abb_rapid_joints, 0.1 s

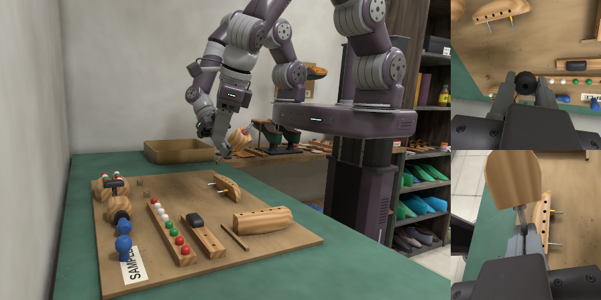R joints 0 28 47 82 58 54 -153, 395 -34 124, -18 69 -71, 97 25 0, 7. L joints 1 38 -2 106 33 38 130, 498 127 205, 10 -33 -94, 40 88 -26, 31. Torso joints 790. Base. Camera 778 733 298, -43 -88 -19, -90 44 3
T_ROB_R: MoveAbsJ [-0.3,28.0,47.2,82.4,58.1,54.1,-153.2], vmax, fine, tool0;
T_ROB_R: g_MoveTo 7.0;
T_ROB_L: MoveAbsJ [1.4,37.9,-2.2,105.9,32.6,37.5,129.8], vmax, fine, tool0;
T_ROB_L: g_MoveTo 30.8;
Set_torso [789.6];
Set_base [0.0,0.0,0.0];

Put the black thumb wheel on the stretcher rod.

T_ROB_R: MoveAbsJ [-0.3,28.0,47.2,82.4,58.2,54.1,-153.2], vmax, fine, tool0;
T_ROB_R: g_MoveTo 0.0;
T_ROB_L: MoveAbsJ [4.3,31.9,-0.5,113.4,42.8,38.3,136.5], vmax, fine, tool0;
T_ROB_L: g_MoveTo 0.3;
Set_base [0.1,0.1,0.0];
